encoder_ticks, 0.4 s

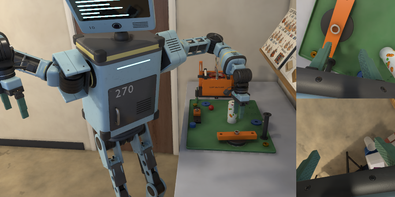R joints 71 138 -40 128 -54 98 -102, 126 -498 1234, 0 1 -100, 97 26 1, 110. L joints -44 90 35 114 84 -69 84, 323 478 931, 2 -6 -100, -87 50 -5, 54. Torso joints 506. Base. Camera 1059 -586 1627, -75 51 -43, 59 81 -7
2857,3615,1598,3509,1430,3159,888,110,1544,3069,2446,3340,3008,1259,3003,54,506,0,0,2048

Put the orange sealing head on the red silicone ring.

2858,3615,1597,3510,1430,3159,888,110,1447,3288,2349,3291,3027,1459,3027,54,506,0,0,2048
